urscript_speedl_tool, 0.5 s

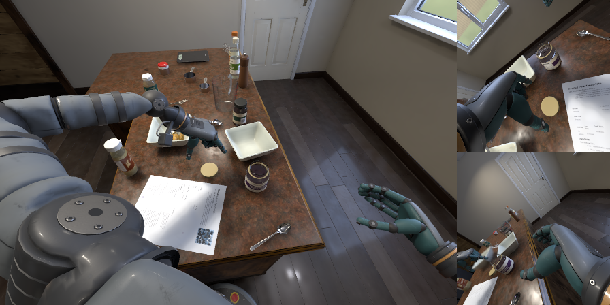R 334 424 193, -85 26 46, 48 0 88, 83, tips 15 -2 124, 21 96 125, 4 96 125, -12 97 122, -28 97 106. L -71 450 375, 0 100 0, -98 0 -21, 71, tips 15 12 123, 15 -106 124, 6 -43 75, -10 -39 69, -21 -39 63. Camera 1471, 0 76 65, 100 0 0

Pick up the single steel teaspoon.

speedl(in_tool([0.000, 0.000, 0.000, 0.00, 0.00, 0.00]), a=5) # right
rq_move(35) # right
set_thumb([0.000, 0.000, 0.000]) # right
set_index([0.000, 0.000, 0.000]) # right
set_middle([0.000, 0.000, 0.000]) # right
set_ring([0.000, 0.000, 0.000]) # right
set_little([0.000, 0.000, 0.000]) # right
speedl(in_tool([0.053, -0.025, -0.022, 0.13, -0.14, 0.56]), a=5) # left
rq_move(87) # left
set_thumb([0.000, -0.013, 0.001]) # left
set_index([0.000, 0.010, 0.003]) # left
set_middle([0.000, 0.000, 0.000]) # left
set_ring([-0.001, -0.002, -0.003]) # left
set_little([0.000, -0.002, -0.004]) # left
